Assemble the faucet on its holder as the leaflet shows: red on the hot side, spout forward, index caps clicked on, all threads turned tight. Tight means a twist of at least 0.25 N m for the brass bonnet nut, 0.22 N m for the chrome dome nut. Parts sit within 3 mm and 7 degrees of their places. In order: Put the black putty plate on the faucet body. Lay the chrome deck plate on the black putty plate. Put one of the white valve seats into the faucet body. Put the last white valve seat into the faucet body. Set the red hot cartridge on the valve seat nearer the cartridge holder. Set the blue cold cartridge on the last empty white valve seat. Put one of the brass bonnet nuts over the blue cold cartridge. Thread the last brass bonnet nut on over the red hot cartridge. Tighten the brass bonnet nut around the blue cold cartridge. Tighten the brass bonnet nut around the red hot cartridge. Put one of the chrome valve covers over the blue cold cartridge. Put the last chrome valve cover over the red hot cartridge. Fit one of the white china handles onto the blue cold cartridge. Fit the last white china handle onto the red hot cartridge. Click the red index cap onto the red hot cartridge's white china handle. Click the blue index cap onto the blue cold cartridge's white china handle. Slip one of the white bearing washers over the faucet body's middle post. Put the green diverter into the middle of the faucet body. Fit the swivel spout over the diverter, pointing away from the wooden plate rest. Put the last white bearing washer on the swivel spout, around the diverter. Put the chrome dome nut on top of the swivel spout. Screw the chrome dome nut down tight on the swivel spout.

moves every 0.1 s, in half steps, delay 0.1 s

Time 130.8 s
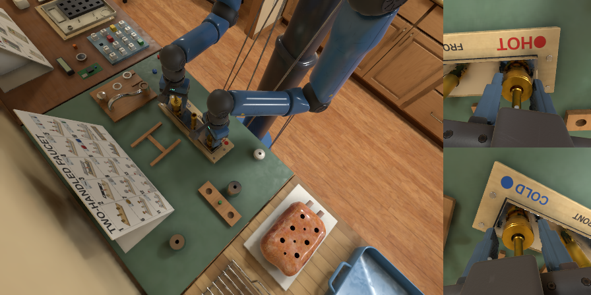C565 R483693377500600500599500483056e524643446 L519692341500600500550500413039e596642360

hold
hold
hold
hold
R502484501 L499484502
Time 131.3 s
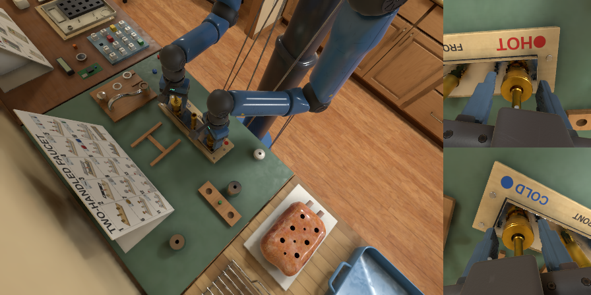C565 R483693377500600500599500483056e524643446 L519693341500600500549500413056e596642360

R499468502500498500506 L500470500500498500514
R495464509500486500500 L496468491500492500500
R488470521500470500500 L493472475500482500500
R476482539500448500500 L487480451500464500500
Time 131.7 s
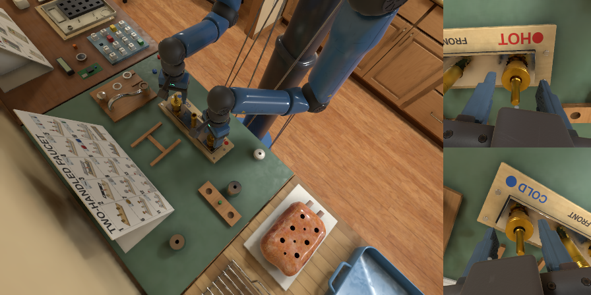C565 R482686380500600500600500495062e524643446 L518686338500600500555500417067e593642360

R466494555500428500500 L481490430500448500500
R458498565502418501500 L473496413500438500500
R453496570502412501500 L470500402498432499500
R451496569502408501500 L469500397498428499500
